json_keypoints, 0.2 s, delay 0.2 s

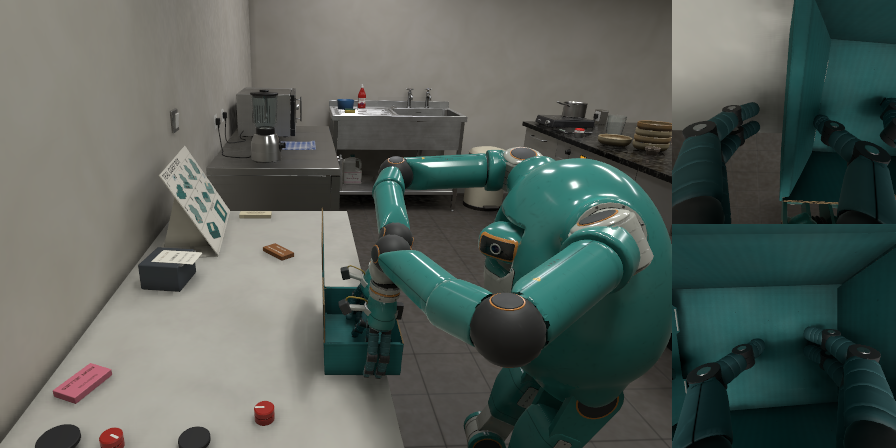R 453 39 22, 34 -4 -94, 7 -100 7, 43, tips 0 -30 145, 12 30 147, -12 30 147. L 421 197 39, 12 2 -99, 8 -100 -1, 60, tips 0 42 146, 12 -35 147, -12 -35 147. Base. Camera 469 1003 636, 3 -93 -36, -100 -4 2
{"right": {"points": [411.9, 44.1, 134.7, 450.5, 70.2, 19.8, 454.8, 7.8, 24.1], "thumb": [0.0, -30.1, 145.0], "index": [11.5, 29.7, 146.8], "middle": [-11.5, 29.8, 146.6]}, "left": {"points": [406.6, 195.3, 158.5, 424.0, 157.5, 39.1, 417.3, 236.9, 39.5], "thumb": [0.0, 41.7, 145.6], "index": [11.5, -34.9, 147.1], "middle": [-11.5, -35.2, 147.0]}, "base": [0.0, 0.0, 0.000]}

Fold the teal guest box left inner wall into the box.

{"right": {"points": [411.7, 44.9, 121.6, 448.5, 75.1, 5.4, 453.9, 1.5, 11.5], "thumb": [0.0, -40.6, 147.1], "index": [11.5, 29.8, 146.8], "middle": [-11.5, 31.6, 147.7]}, "left": {"points": [409.2, 189.1, 155.0, 426.1, 155.1, 35.5, 419.9, 227.3, 36.1], "thumb": [0.0, 41.0, 145.6], "index": [11.5, -26.9, 146.9], "middle": [-11.5, -26.7, 147.1]}, "base": [-0.1, 0.0, 0.000]}
